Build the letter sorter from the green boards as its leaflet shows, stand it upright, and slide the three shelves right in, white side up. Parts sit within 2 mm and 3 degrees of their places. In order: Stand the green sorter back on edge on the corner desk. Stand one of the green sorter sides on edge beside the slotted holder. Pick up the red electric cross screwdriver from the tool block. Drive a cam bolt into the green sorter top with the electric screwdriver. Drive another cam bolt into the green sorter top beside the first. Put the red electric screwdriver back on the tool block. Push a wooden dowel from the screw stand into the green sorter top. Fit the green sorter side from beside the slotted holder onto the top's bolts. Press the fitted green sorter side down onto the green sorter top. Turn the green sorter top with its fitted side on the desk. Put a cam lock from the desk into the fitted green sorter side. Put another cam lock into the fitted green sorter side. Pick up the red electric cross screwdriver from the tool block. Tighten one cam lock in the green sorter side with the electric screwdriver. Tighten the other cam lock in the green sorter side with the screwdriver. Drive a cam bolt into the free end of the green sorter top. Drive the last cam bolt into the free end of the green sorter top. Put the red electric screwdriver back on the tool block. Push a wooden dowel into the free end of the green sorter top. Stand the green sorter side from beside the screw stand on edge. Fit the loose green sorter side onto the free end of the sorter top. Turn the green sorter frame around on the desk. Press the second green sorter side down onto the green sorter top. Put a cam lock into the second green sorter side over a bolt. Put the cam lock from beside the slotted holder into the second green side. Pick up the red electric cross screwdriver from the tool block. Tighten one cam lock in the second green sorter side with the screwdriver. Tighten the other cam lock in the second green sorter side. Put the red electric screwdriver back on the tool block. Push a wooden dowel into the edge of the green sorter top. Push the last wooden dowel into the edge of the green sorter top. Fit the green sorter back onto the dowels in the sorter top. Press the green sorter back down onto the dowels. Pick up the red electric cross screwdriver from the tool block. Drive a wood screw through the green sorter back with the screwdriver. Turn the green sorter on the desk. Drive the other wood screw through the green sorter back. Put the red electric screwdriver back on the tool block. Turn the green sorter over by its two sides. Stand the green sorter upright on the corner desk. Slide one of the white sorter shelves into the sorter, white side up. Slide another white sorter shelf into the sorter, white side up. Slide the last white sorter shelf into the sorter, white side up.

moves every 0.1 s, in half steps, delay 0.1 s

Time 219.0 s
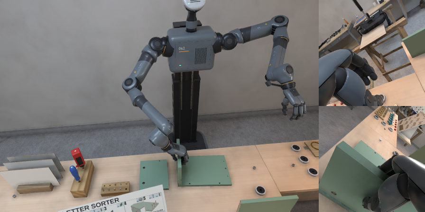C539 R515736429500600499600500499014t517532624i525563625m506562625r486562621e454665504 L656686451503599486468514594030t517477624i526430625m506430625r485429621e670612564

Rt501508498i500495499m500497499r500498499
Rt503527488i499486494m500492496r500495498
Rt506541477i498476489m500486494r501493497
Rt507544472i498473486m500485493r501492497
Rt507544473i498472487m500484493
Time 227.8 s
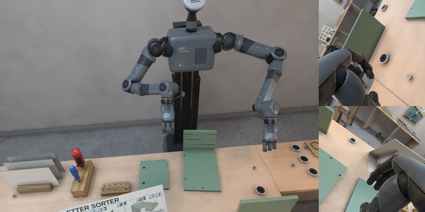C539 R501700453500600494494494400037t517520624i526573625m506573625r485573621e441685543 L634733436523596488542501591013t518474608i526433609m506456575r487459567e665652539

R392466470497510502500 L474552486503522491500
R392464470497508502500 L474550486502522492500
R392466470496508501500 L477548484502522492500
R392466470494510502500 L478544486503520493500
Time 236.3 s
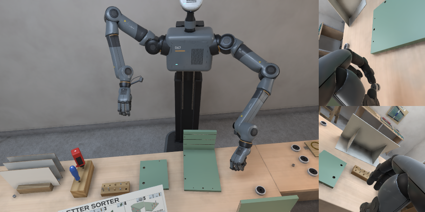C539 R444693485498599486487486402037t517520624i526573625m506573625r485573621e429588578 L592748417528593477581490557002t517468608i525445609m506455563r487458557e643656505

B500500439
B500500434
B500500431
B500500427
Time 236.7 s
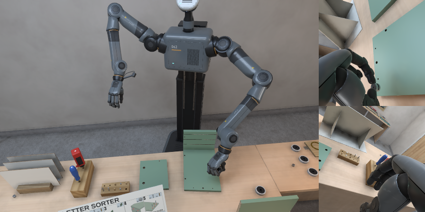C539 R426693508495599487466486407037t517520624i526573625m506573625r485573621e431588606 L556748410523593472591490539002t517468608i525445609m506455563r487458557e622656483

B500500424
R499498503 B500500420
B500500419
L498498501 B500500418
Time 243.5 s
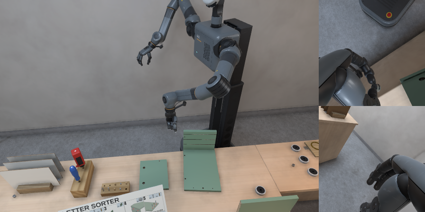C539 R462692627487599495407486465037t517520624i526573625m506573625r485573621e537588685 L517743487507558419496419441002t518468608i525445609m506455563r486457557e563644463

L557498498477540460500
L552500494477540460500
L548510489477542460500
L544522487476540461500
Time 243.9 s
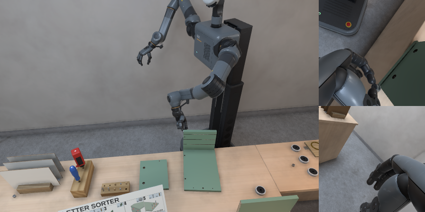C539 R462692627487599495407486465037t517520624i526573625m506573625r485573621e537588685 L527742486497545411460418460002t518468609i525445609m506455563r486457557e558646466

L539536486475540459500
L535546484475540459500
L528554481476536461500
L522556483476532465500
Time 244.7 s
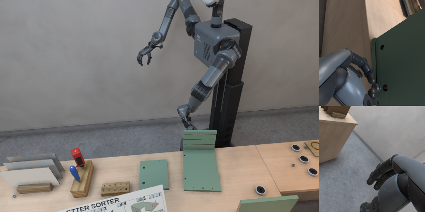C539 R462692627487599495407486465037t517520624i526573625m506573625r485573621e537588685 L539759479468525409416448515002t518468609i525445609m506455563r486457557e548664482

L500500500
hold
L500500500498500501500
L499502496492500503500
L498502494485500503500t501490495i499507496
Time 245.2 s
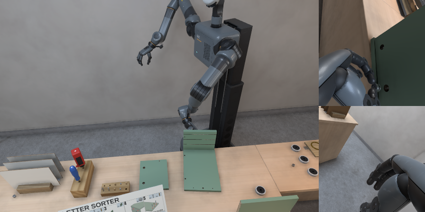C539 R462692627487599495407486465037t517520624i526573625m506573625r485573621e537588685 L539759479467524408416449517002t518468609i525445609m506455563r486457557e548665483

L498502494481498504500
L498502489481498504500
L498502487488500503500
L500500486
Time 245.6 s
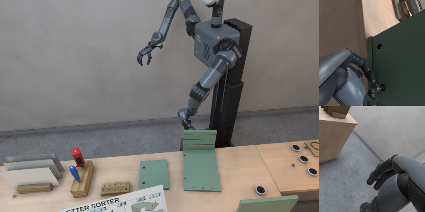C539 R462692627487599495407486465037t517520624i526573625m506573625r485573621e537588685 L538759476468510406417449523002t517468608i525445609m506455563r486457557e548670487

hold
hold
L500500500
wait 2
L499500496
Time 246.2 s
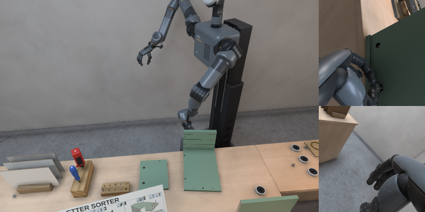C539 R462692627487599495407486465037t517520624i526573625m506573625r485573621e537588685 L538759475468510406417449523002t517468608i525445609m506455563r486457557e548669486

L500500493
L499500491
L500500493
L500500493
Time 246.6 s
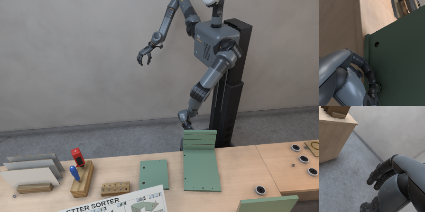C539 R462692627487599495407486465037t517520624i526573625m506573625r485573621e537588685 L538759473468510406417449523002t517468608i525445609m506455563r486457557e548669486

L499500496
L499500496
L501500494
L501500494
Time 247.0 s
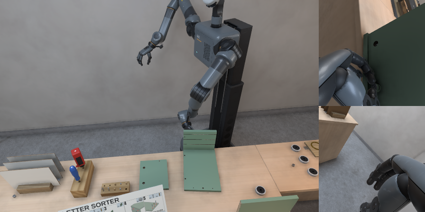C539 R462692627487599495407486465037t517520624i526573625m506573625r485573621e537588685 L538759472468510406417449523002t517468608i525445609m506455563r486457557e548668485

L499498496
hold
L498498497
hold
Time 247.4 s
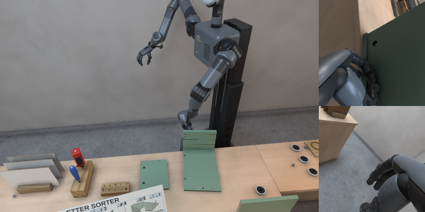C539 R462692627487599495407486465037t517520624i526573625m506573625r485573621e537588685 L538759471468510406417449523002t517468608i525445609m506455563r486457557e548668485

hold
hold
L500498500500496500500
L500498500500492500500
L500498500500492500500
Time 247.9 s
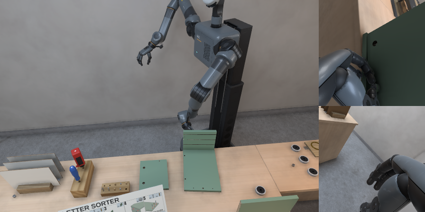C539 R462692627487599495407486465037t517520624i526573625m506573625r485573621e537588685 L538759471469510405417449522002t517468608i525445609m506455563r486457557e548668485

L500498500500492500500
hold
L501498497
hold
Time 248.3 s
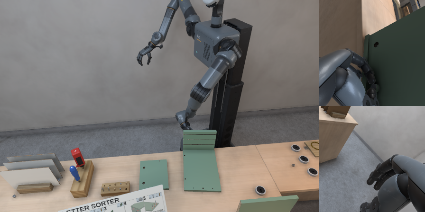C539 R462692627487599495407486465037t517520624i526573625m506573625r485573621e537588685 L538759471474510404416449518002t516468608i525444609m506455563r486457557e549669485

L501498497
L501498497
hold
L501498497
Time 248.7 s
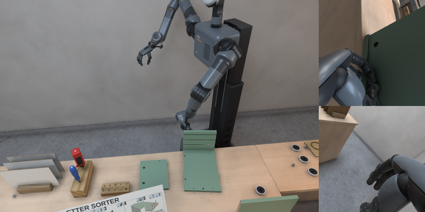C539 R462692627487599495407486465037t517520624i526573625m506573625r485573621e537588685 L538759471474510404416449518002t516468608i525444609m506455563r486457557e549668485

hold
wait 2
L499498503
L500498507t504490495
L501500512
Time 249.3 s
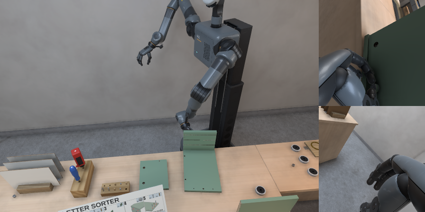C539 R462692627487599495407486465037t517520624i526573625m506573625r485573621e537588685 L538759470474510404416449518002t516468608i525444609m506455563r486457557e549668485

L502500513
hold
Lt503492496i500507497
L500500500
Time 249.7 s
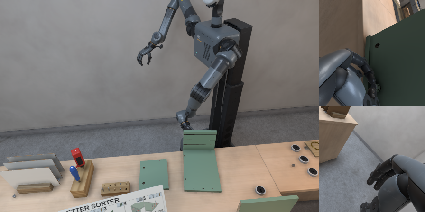C539 R462692627487599495407486465037t517520624i526573625m506573625r485573621e537588685 L538759473474510404416449518002t517468608i525444610m506455563r486457557e548669485

hold
Li499507496
L501500502
L499502503
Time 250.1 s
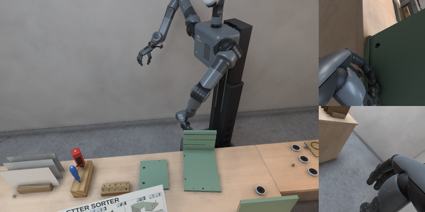C539 R462692627487599495407486465037t517520624i526573625m506573625r485573621e537589685 L538759473474510404416449518002t518467608i525444610m506455563r486457557e548669485

L500502500
L499500496
L500500493
L500500493
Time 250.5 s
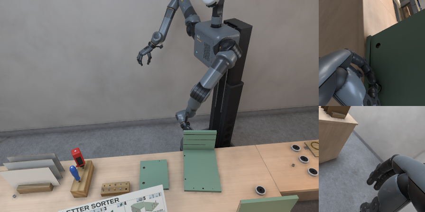C539 R462692627487599495407486465037t517520624i526573625m506573625r485573621e537589685 L538759472474510404416449518002t518467608i525444610m506455563r486457557e548669485

L500500493
L500500493
L500500493i499508495
Lt501491496
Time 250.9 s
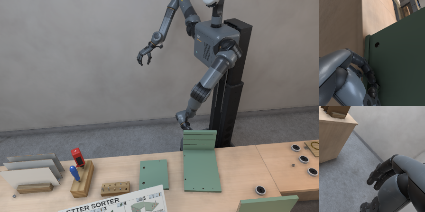C539 R463692627487599495407486465037t517520624i526573625m506573625r485573621e537588685 L538759471474510404416449518002t519468608i525444610m506455563r486457557e549669485

L498500494i499509494
hold
hold
Lt501494497i499507496
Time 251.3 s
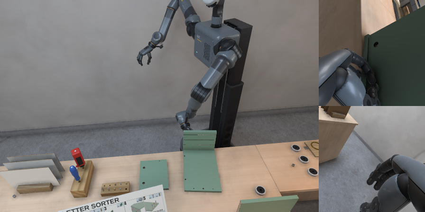C539 R463692627487599495407486465037t517520624i526573625m506573625r485573621e537589685 L538759470474510404416449518002t518468608i525444610m506455563r486457557e549668485

Lt501496498i500505497
Lm500500501r500501501
Lm500501502
hold
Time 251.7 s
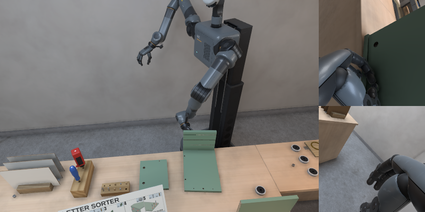C539 R463692627487599495407486465037t517520624i526573625m506573625r485573621e537589685 L538759470474510404416449518002t518468608i525444610m506455564r486458557e549668485

hold
L497500499
hold
L499500498
hold
L499500498
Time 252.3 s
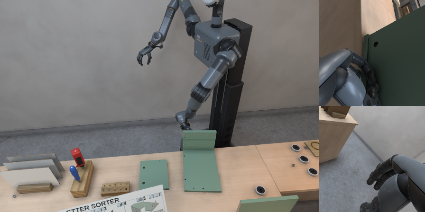C539 R463692627487599495407486465037t517520624i526573625m506573625r485573621e537588685 L538759470474510404416449518001t518468608i525444610m506456565r487458558e549668485

L498500497
hold
L499500496
hold
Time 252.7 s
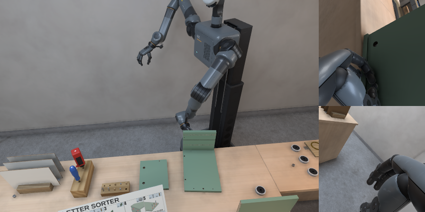C539 R463692627487599495407486465037t517520624i526573625m506573625r485573621e537588685 L537759470474510404416449518001t518468608i525444610m506456565r487458558e549668485

hold
Lt500495498r500500501
hold
hold
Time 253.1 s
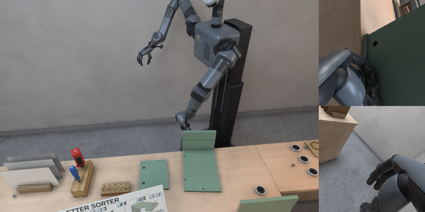C539 R463692627487599495407486465037t517520624i526573625m506573625r485573621e537588685 L537759470474510404416449518001t518468608i525444610m506456565r487458558e549668485

L499500498i500505497
hold
L499502498r500500499
Lm500499499
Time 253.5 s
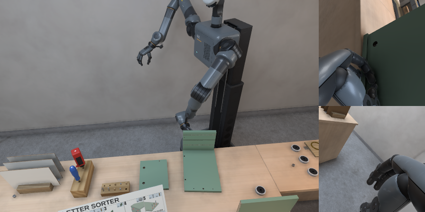C539 R463692627487599495407486465037t517520624i526573625m506573625r485573621e537588685 L537759470474510404416449518001t518468608i525444609m506456565r487458558e549668485

L499500498t501494498i500506497
L498500497i499506496r500499499
Lm500500499
L499500496t501492497i499507496
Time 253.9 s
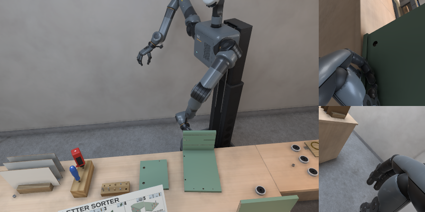C539 R463692627487599495407486465037t517520624i526573625m506573625r485573621e537588685 L537759469474510404416449518002t518469608i525445609m506455564r486457557e549668485

hold
L499500496t501491496
Lt502490495
L499500496
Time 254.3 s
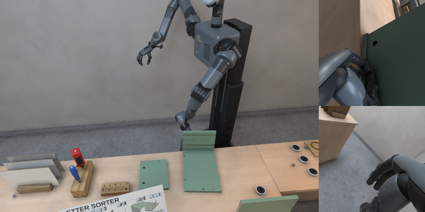C539 R462692627487599495407486465037t517520624i526573625m506573625r485573621e537588685 L537759469474510404416449518002t517469609i525445609m506455564r486457557e549668484

hold
Lr500500499
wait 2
Lt501495498i500504498
Lt500499500i500501500r500500501
Lt500501500i500499500
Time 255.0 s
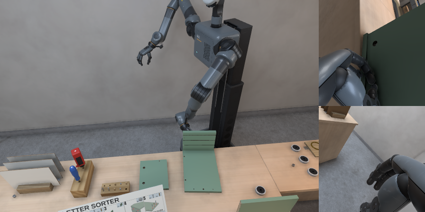C539 R462692627487599495407486465037t517520624i526573625m506573625r485573621e537588685 L537759469474510404416449518002t517469609i525445609m506455564r486457556e549668484

Lt500502500i500498500
Lt500503500i500497500
Lt500504500i500496501
Lt500507500i501487501m500501504r500501503
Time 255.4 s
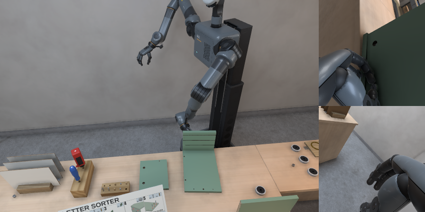C539 R462692627487599495407486465037t517520624i526573625m506573625r485573621e537588685 L537759469474510404416449518005t517471609i525444608m506455564r486457557e549668484

Lt500504499i501485501m500500506r500501505
Lt500501499i501486501m500500506r500501505
Li501491500m500500506r500501505
Li500495501m500501505r500501504
